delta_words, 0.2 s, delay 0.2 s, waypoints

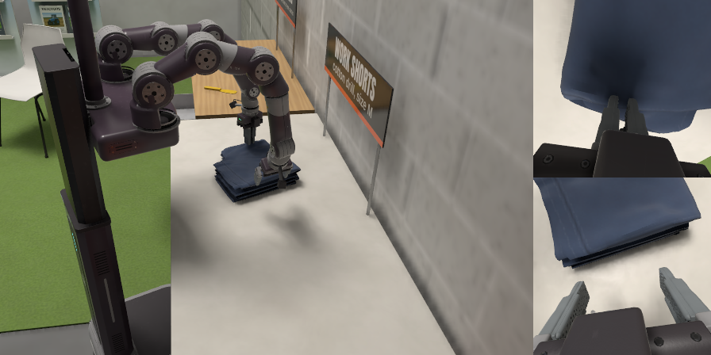R 36 928 1443, -13 84 53, 93 -8 36, 94. L -48 960 1766, -1 100 0, -75 -1 -66, 12. Base. Camera 1857, 1 54 84, 100 -2 0

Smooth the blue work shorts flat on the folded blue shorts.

R right 0 tipaway 0 L left 1 down 12 tipaway 0 B500500500
